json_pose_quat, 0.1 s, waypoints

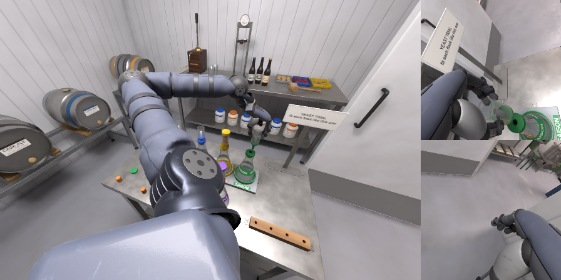R 499 -239 341, 0 0 -100, 100 0 0, 96, tips 15 -12 123, 21 106 124, 4 106 125, -13 107 122, -28 104 102. L 383 472 325, 0 -1 -100, -98 19 0, 31, tips 15 -24 124, 24 -69 126, 6 -70 125, -10 -43 56, -22 -41 51. Head 75 41. Camera 72 82 694, 20 73 -66, 96 -27 0
{"right": {"position": [0.499, -0.239, 0.341], "rotation": [0.000, -0.707, -0.707, 0.000], "gripper": 0.096, "thumb": [0.015, -0.012, 0.123], "index": [0.021, 0.106, 0.124], "middle": [0.004, 0.106, 0.125], "ring": [-0.013, 0.107, 0.122], "little": [-0.028, 0.104, 0.102]}, "left": {"position": [0.383, 0.472, 0.325], "rotation": [0.002, 0.637, -0.771, 0.002], "gripper": 0.031, "thumb": [0.015, -0.024, 0.124], "index": [0.024, -0.069, 0.126], "middle": [0.006, -0.070, 0.125], "ring": [-0.010, -0.043, 0.056], "little": [-0.022, -0.041, 0.051]}, "head": [1.301, 0.715]}

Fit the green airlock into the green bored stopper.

{"right": {"position": [0.499, -0.240, 0.341], "rotation": [0.000, -0.710, -0.704, 0.000]}, "left": {"position": [0.384, 0.483, 0.326], "rotation": [0.003, 0.644, -0.765, -0.001], "gripper": 0.017, "thumb": [0.016, -0.031, 0.123], "index": [0.023, -0.066, 0.125], "middle": [0.006, -0.066, 0.124], "little": [-0.021, -0.041, 0.052]}, "head": [1.299, 0.715]}
